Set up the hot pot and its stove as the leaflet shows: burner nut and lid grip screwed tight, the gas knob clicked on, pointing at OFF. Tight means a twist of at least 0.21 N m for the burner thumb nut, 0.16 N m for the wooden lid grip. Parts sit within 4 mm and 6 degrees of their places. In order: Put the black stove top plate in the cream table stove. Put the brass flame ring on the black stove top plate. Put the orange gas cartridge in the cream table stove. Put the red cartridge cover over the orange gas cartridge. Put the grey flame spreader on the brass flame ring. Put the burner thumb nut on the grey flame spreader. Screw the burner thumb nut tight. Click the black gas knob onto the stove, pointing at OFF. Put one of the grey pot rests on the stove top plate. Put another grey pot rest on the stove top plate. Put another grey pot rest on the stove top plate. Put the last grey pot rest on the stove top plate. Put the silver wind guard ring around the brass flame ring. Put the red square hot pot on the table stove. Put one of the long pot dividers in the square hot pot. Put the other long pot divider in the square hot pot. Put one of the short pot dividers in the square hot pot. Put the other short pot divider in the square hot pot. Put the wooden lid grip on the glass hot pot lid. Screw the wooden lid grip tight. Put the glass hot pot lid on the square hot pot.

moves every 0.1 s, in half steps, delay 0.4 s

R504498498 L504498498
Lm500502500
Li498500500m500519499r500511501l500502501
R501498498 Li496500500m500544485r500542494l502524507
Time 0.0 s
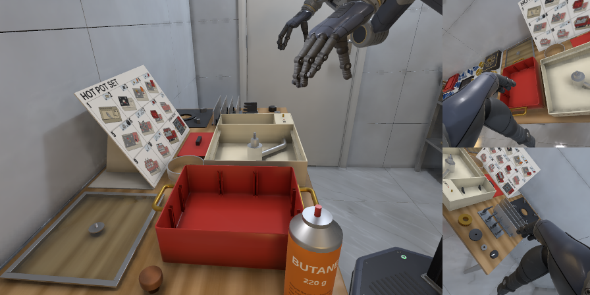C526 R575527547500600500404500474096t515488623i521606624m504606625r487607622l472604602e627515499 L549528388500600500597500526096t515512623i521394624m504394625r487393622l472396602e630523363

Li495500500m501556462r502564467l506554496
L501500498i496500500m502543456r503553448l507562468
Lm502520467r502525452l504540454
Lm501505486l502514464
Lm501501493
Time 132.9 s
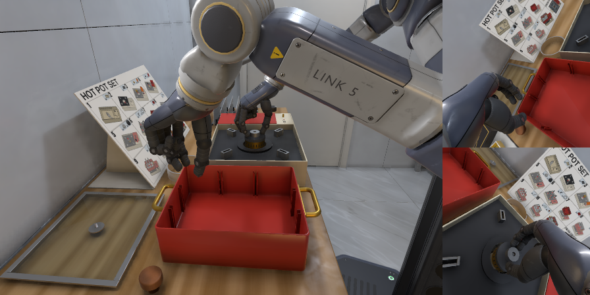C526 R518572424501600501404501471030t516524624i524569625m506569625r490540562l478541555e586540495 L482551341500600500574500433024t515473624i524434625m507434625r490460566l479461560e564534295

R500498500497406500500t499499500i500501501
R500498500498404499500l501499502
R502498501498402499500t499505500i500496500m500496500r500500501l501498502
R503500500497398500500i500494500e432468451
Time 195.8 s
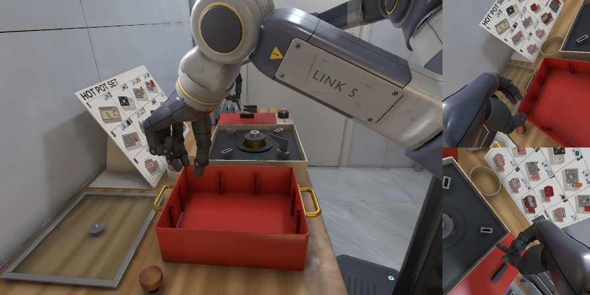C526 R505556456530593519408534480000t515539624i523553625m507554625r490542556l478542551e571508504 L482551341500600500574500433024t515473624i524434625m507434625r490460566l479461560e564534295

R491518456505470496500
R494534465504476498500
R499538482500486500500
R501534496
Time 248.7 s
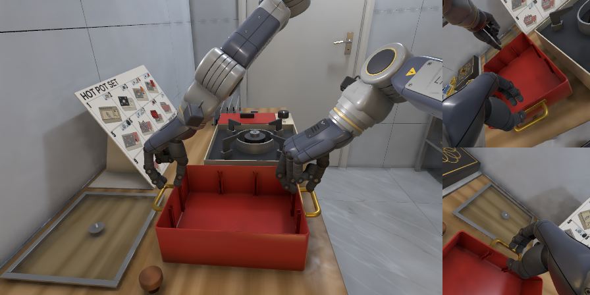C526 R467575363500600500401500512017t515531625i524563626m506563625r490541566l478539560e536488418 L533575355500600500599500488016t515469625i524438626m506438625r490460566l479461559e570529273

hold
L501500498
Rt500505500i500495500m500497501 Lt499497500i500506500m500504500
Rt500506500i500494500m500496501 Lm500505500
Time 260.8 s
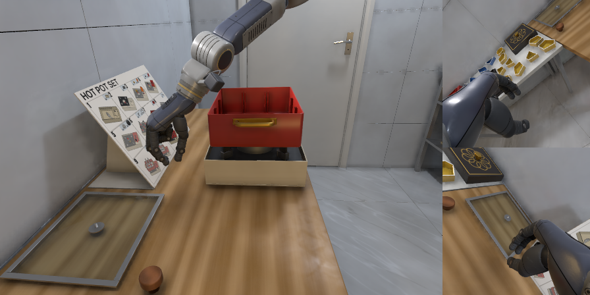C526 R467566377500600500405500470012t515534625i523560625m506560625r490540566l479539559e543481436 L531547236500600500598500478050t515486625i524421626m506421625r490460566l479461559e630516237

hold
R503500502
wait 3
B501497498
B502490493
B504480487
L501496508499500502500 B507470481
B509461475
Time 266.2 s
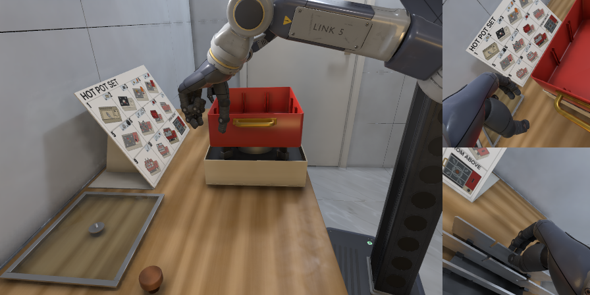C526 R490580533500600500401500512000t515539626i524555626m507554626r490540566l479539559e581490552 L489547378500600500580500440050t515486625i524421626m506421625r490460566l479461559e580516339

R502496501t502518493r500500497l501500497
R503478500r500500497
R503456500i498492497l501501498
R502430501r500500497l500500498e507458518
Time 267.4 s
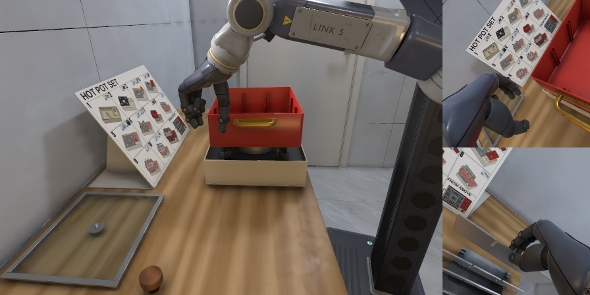C526 R490548533499600501401499512000t515541625i524555625m506554626r490541558l479540553e585471559 L489547378500600500580500440050t515486625i524421626m506421625r490460566l479461559e580516338

R517438418500496500500e485460486
R519460404499494502500r499501499l500501499e476474482
R520476397499492502500e466482475
R521490396500492500500e458488469
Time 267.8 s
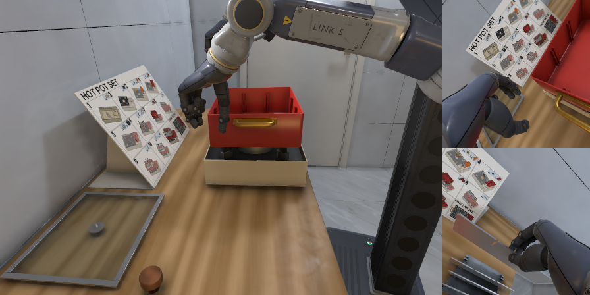C526 R492526521499600501400499510000t515541625i524555625m506554626r490542556l478541551e586458558 L489547378500600500580500440050t515486625i524421626m506421625r490460566l479461559e580516338

R521498396502492501500e454496465
R522498394500492503500e452498461
R524498395499494502500e451502458
R523498397499494502500e450502453
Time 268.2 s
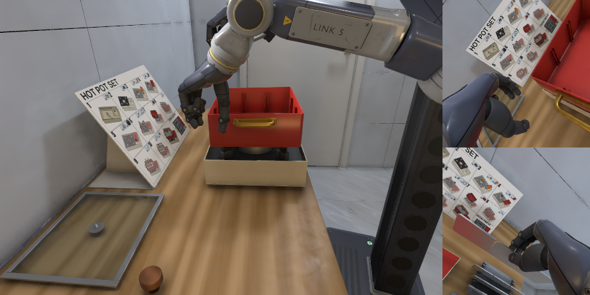C526 R495522501498600500400498505000t515541625i524555625m506554626r490542556l478542551e579453553 L489547378500600500580500440050t515486625i524421626m506421625r490460566l479461559e580516338

R522498394499492502500e448504443
R521498396499492502500e448506436
R521498396499492502500e450506430
R523498397499494502500e455508431
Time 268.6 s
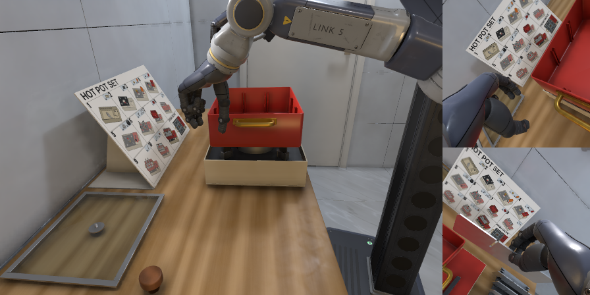C526 R500522474496600500400496499000t515541625i524555625m506554626r490542556l478542551e568453544 L489547378500600500580500440050t515486625i524421626m506421625r490460566l479461559e580516338

R523498397500494503500e456510422
R523498397500492503500e461510418
R523500400499492502500e468508416
R520512410499494502500e475512424
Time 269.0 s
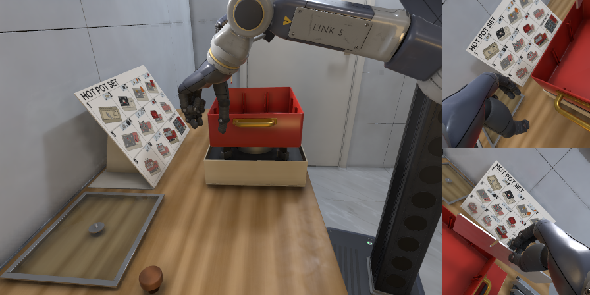C526 R504522453495600500400495494000t515541625i524555625m506554626r490542556l478542551e557454529 L489547378500600500580500440050t515486625i524421626m506421625r490460566l479461559e580516338

R517524430499496502500
R510528463499498502500
R504526491
R503516502
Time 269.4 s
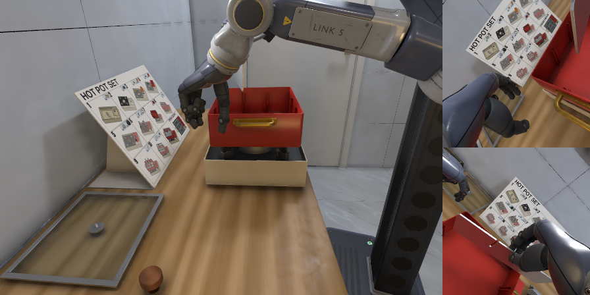C526 R508523431494600500401494489000t515541625i524555625m506554626r490542556l478542551e550456511 L489547378500600500580500440050t515486625i524421626m506421625r490460566l479461559e580516339

hold
hold
hold
R506504499504496498500
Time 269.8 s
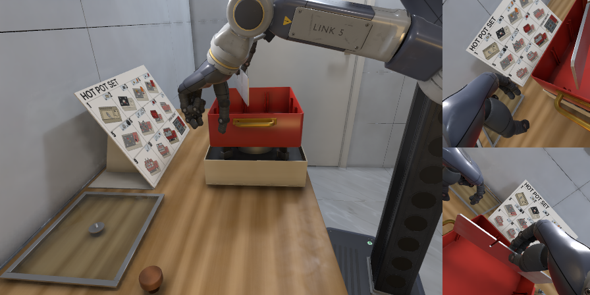C526 R509529426494600499401494488000t515541625i524555625m506554626r490542556l478542551e548461506 L489547378500600500580500440050t515486625i524421626m506421625r490460566l479461559e580516339

R507510500507492498500t501516494i498491497r500501500
R504512501
R504512501
R504510501
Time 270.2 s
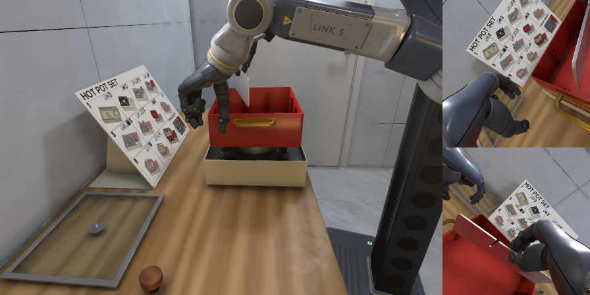C526 R509530425494600500401494487000t515541625i524555625m506554626r490542556l478542551e548461506 L489547378500600500580500440050t515486625i524421626m506421625r490460566l479461559e580516339

R503506502500502500500
R502502501500514500500e498498483
R503500500500528500500
R503498500500532500500
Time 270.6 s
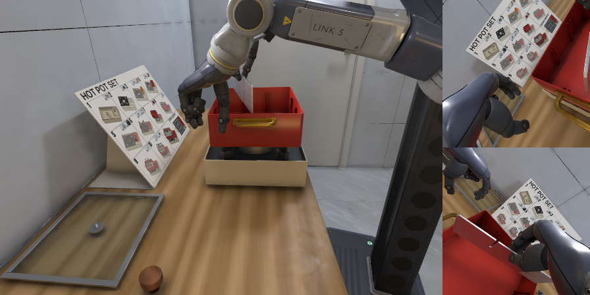C526 R510533425495600502401495484000t515541625i523554626m506554626r490543556l478542551e548462505 L489547378500600500580500440050t515486625i524421626m506421625r490460566l479461559e580516339

R504498501500528500500
R503498502500516500500
R503498502
hold
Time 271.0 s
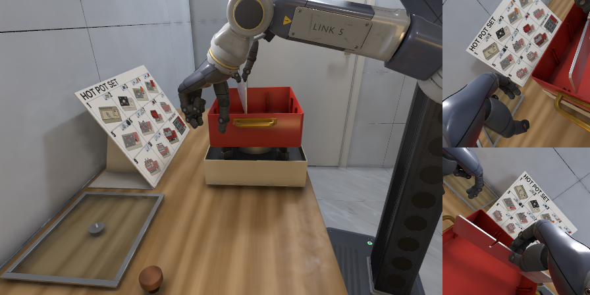C526 R510533425496600503400496504000t515541625i523554626m506554626r490543556l478542551e547463500 L489547378500600500580500440050t515486625i524421626m506421625r490460566l479461559e580516339

hold
R502498501499500502500
R503500500498502503500
R504502501
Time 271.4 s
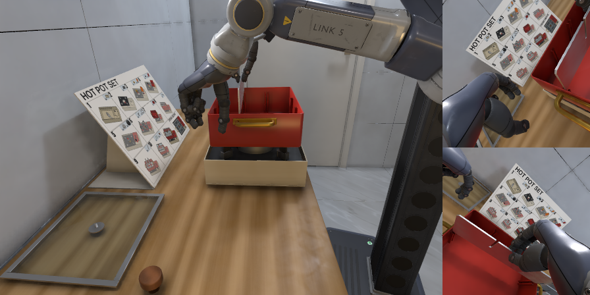C526 R510533425496600503400496509000t515541625i523554626m506554626r490543556l478542551e547464498 L489547378500600500580500440050t515486625i524421626m506421625r490460566l479461559e580516339

R503504502
R503506502
R502508501e500500500
R503510500e500502497
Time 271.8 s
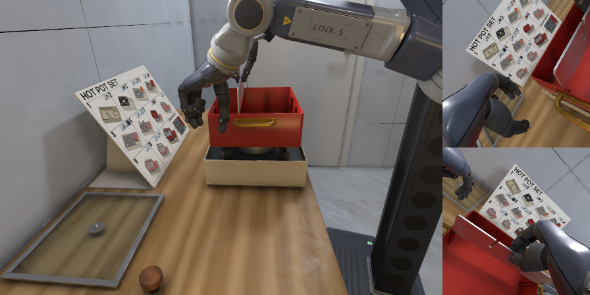C526 R510534425495600502401495509000t515541625i523554626m506554626r490543556l478542551e547464498 L489547378500600500580500440050t515486625i524421626m506421625r490460566l479461559e580516339

R503512500e500504500
R503508502
hold
hold
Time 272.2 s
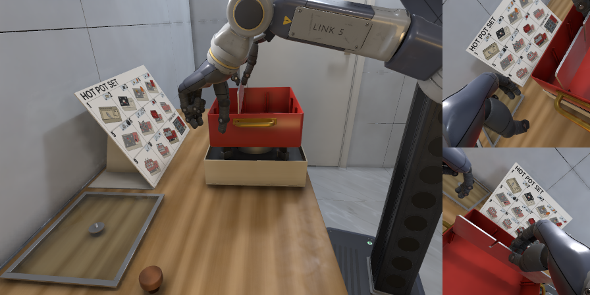C526 R510536425495600502401495509000t515541625i523554626m506554626r490543556l478542551e547465498 L489547378500600500580500440050t515486625i524421626m506421625r490460566l479461559e580516339

hold
R503518500
R503538500
R504548501
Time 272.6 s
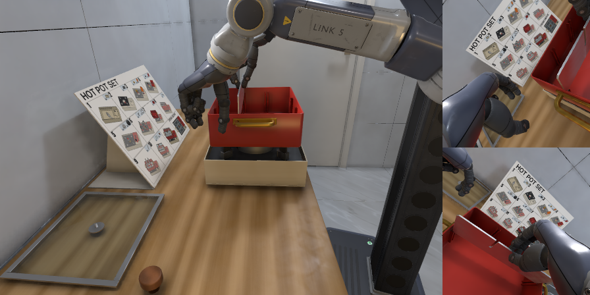C526 R510537425495600502401495509000t515541625i523554626m506554626r490543556l478542551e547465497 L489547378500600500580500440050t515486625i524421626m506421625r490460566l479461559e580516339

R503548502e500522493
R503542502
R503530500
R503514500
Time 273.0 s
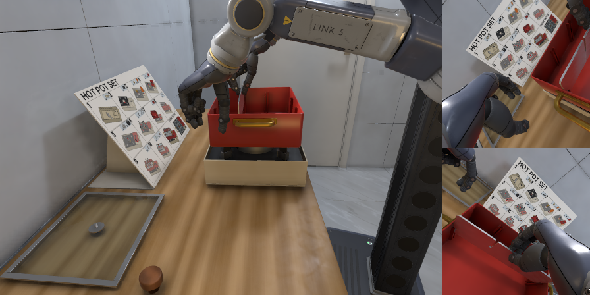C526 R510546425495600502401495510000t515541625i523554626m506554626r490543556l478542551e547470497 L489547378500600500580500440050t515486625i524421626m506421625r490460566l479461559e580516339

hold
hold
R503498502t500508497i499495498m500496498
Rt499500500i500499500m500499500
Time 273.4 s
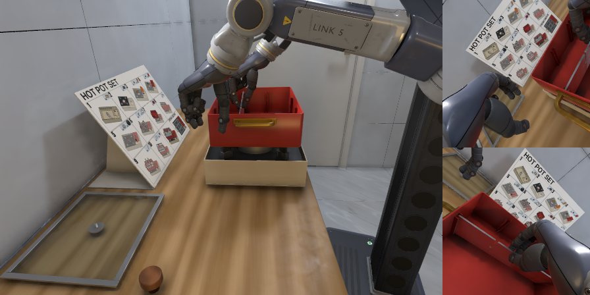C526 R510552425495600502401495509000t515541625i523554626m506554626r490543556l478542551e547473495 L489547378500600500580500440050t515486625i524421626m506421625r490460566l479461559e580516338

Rt500499500i500502500m500502500
Rt500498500i500503500m500503500
Rt500497500i500504500m500504500
Rt500492500i500507500m500507500r500499502l500499501
Rt500494500i500504500m500505500r500497503l501497503
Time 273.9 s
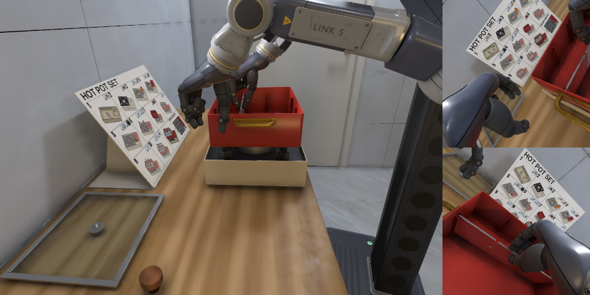C526 R510552425495600502401495509001t515539625i524555626m506555626r490543556l478542551e547473495 L489547378500600500580500440050t515486625i524421626m506421625r490460566l479461559e580516338

Rr500499505l500499504
Rr500499503l501498504
Rr500501505l501499506
R502486501r500499505
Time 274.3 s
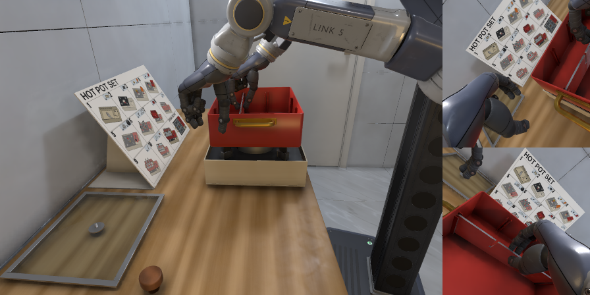C526 R510552425495600502401495509013t515533625i523561626m506561626r490542557l478541552e547473495 L489547378500600500580500440050t515486625i524421626m506421625r490460566l479461559e580516338

R502464501r500499505
R502448514t500501500i500499500m500499500e499466522
R500440537e502460541
R495452564e508464563
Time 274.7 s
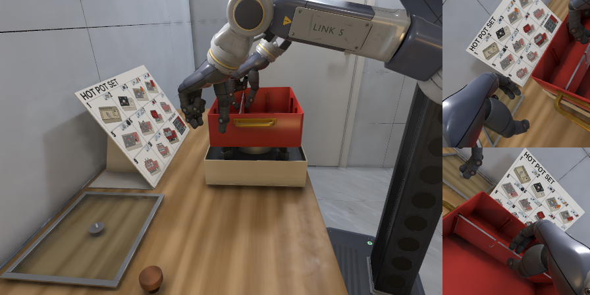C526 R509551425495600502401495509014t515532625i523561626m506562626r490541563l479539558e547473495 L489547378500600500580500440050t515486625i524421626m506421625r490460566l479461559e580516338

R493480590498500499500e515476584
R492504607500500497500e521492591
R488506609e528492589
R489508607500502497500e535492589
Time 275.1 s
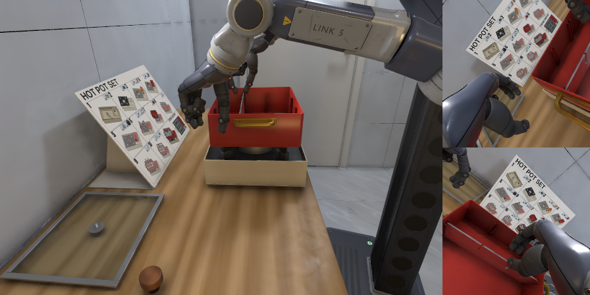C526 R508539436495600502401495509012t515533625i523560626m506561626r490540566l479539559e548465504 L489547378500600500580500440050t515486625i524421626m506421625r490460566l479461559e580516338

R489506607e540490583
R489504607e545488579
R491506608498500499500e552492577
R491506608e554490568
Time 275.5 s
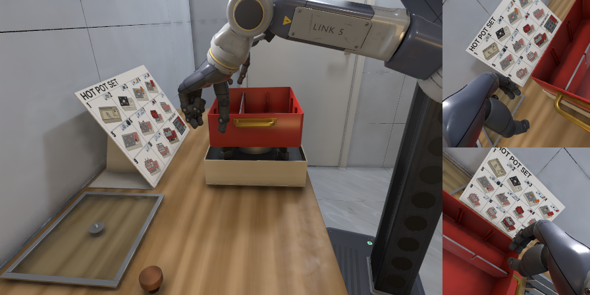C526 R505541460497600501401497510012t515533625i523560626m506561626r490540566l479539559e554463525 L489547378500600500580500440050t515486625i524421626m506421625r490460566l479461559e580516339

R491506608e552490557
R489506607501502498500e550492550
R489506607e551490546
R489508607498502499500e550490540
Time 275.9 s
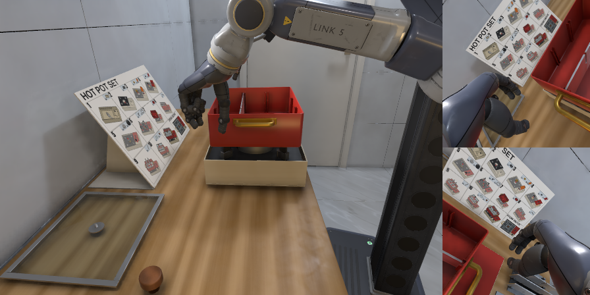C526 R503542484497600501401497510012t515533625i523560626m506561626r490540566l479539559e565460542 L489547378500600500580500440050t515486625i524421626m506421625r490460566l479461559e580516338

R490508610e546488532
R489510607e538494526
R491516606500500500500e530502520
R493538590e518518513
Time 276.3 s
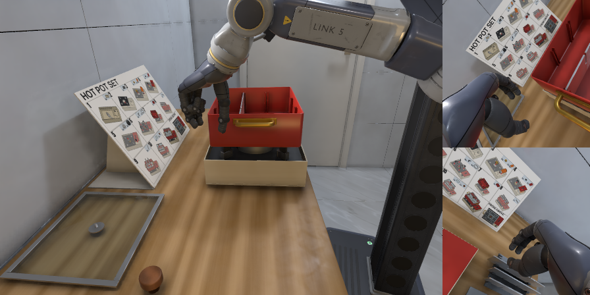C526 R500544508499600500401499512012t515533625i523560626m506561626r490540566l479539559e577458553 L489547378500600500580500440050t515486625i524421626m506421625r490460566l479461559e580516339

R495568564498500499500e501548506
R498586536e491562498 Le498500499
R500590513e489570494
R502576501e489562492
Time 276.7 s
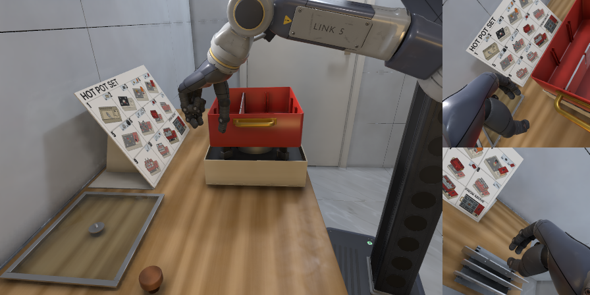C526 R498549527499600500401499512012t515533625i523560626m506561626r490540566l479539559e584458557 L489547378500600500580500440050t515486625i524421626m506421625r490460566l479461559e580516339

R503552500e493544492
R503526500502502501500e496526495
R504510498
hold
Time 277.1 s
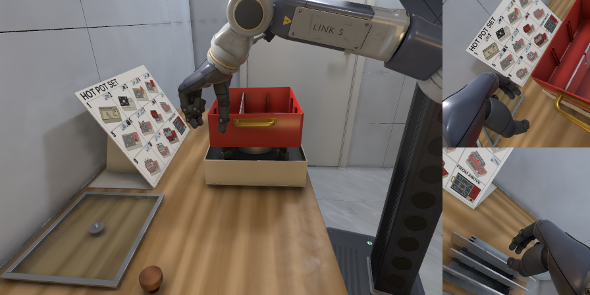C526 R497569532500600500401500512012t515533625i523560626m506561626r490540566l479539559e582472557 L489547378500600500580500440050t515486625i524421626m506421625r490460566l479461559e580516338

hold
hold
R501518498
R501536498
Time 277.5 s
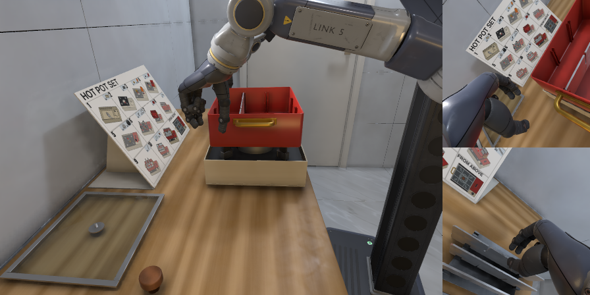C526 R497572532500600500401500512012t515533625i523560626m506561626r490540566l479539559e582476556 L489547378500600500580500440050t515486625i524421626m506421625r490460566l479461559e580516338

R503540500
R502532501
R502516501
R503502500
hold
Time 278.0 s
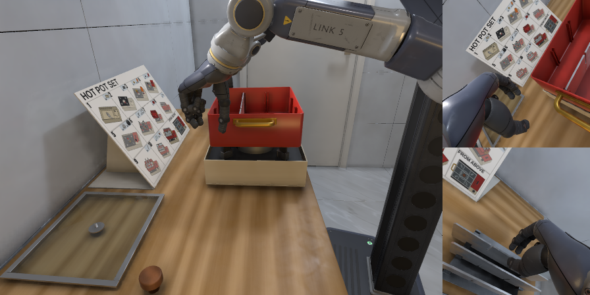C526 R497578532500600500401500512012t515533625i523560626m506561626r490540566l479539559e582481555 L489547378500600500580500440050t515486625i524421626m506421625r490460566l479461559e580516338

Rt500506500i500495500m500495500
Rm500494500
Rt500507500i500494500m500494500
Rt500506499i500494499m500494499
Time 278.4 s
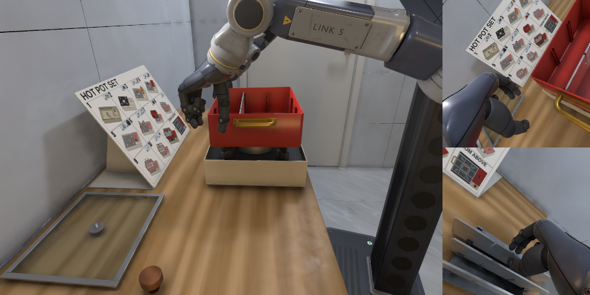C526 R497580532500600500401500512012t515533625i523560626m506561626r490540566l479539559e582483555 L489547378500600500580500440050t515486625i524421626m506421625r490460566l479461559e580516338

Ri500498499m500498498
Rt501511496i499496498m500496497r500500498l500501499
Rt502517493i498494497m500494496r500500497l501500497
Rt502518493i498492497m499492496
